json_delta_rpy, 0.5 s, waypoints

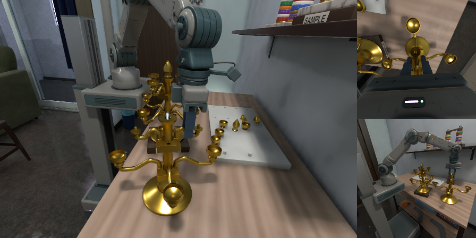R 424 -511 222, -4 0 -100, 23 -97 -1, 25. Base. Camera 439 -885 439, -9 89 -45, 99 12 3

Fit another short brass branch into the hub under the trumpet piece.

{"arm": {"position": {"x": 15.1, "y": 52.6, "z": 54.1}, "rotation": {"roll": 0.0, "pitch": -0.1, "yaw": 0.2}}}
